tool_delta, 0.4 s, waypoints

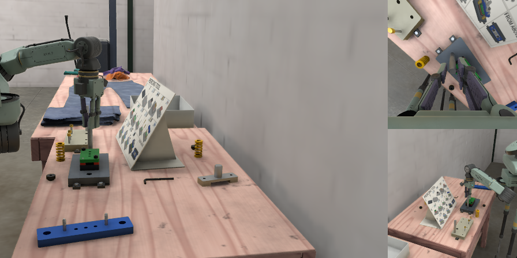R -333 350 1390, 0 100 0, 88 0 -47, 23. Base. Camera 497, 1 25 97, 100 -4 0

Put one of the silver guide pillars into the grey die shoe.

R500499474500500500500 B500500500
